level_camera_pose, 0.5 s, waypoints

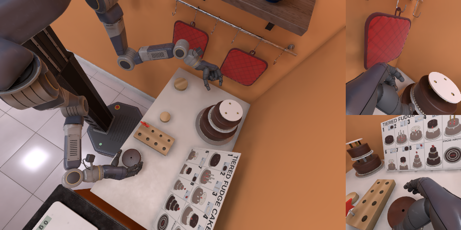R -123 777 103, 39 62 68, 87 0 -49, 96, tips 15 -12 123, 21 106 124, 4 107 125, -12 107 122, -28 104 103. L 272 635 440, 36 56 -75, -90 0 -43, 35, tips 15 -12 125, 15 -82 125, 6 -43 74, -10 -40 66, -21 -39 59. Base. Camera 851, 9 92 39, 99 -10 0
R469694276539562568587500451096t500500500i500500500m500500500r500500500l500500500 L568659360536556425410500457035t500500500i500500500m500500500r500500500l500500500 B500500500

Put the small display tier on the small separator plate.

R470703276539562568587500451086t500505501i500487501m500492500r500492500l500495503 Lm500500501
